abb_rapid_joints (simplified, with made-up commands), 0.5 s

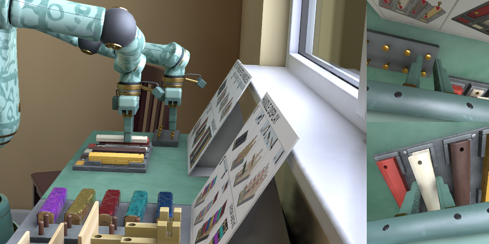R joints 91 10 -110 89 105 -82 119, 450 -7 59, 0 0 -100, -23 -97 0, 29. L joints 75 11 -73 54 96 -103 59, 599 110 63, 0 0 -100, -23 -97 0, 21. Torso joints 294. Camera 235 -1672 460, 21 95 -21, 98 -21 4
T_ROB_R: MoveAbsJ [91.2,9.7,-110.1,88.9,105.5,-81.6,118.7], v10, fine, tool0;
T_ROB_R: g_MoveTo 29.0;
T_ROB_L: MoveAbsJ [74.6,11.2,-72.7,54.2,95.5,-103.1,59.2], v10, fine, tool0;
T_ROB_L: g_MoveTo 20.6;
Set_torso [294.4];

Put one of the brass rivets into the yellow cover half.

T_ROB_R: MoveAbsJ [90.3,9.8,-110.0,88.3,104.5,-80.6,118.5], v10, fine, tool0;
T_ROB_R: g_MoveTo 0.0;
T_ROB_L: MoveAbsJ [73.8,10.7,-72.7,52.8,94.4,-101.6,58.2], v20, fine, tool0;
